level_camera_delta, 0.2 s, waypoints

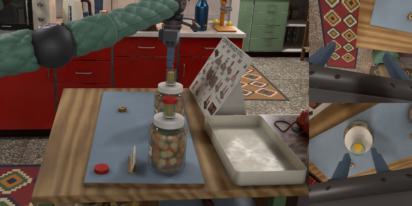R 71 392 1414, 0 100 0, -14 0 -99, 48. L -237 285 1848, 0 100 0, 0 0 -100, 110. Camera 661, 1 36 93, 100 -4 0

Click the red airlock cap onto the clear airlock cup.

R478491464500500500524 L500499499500500500500
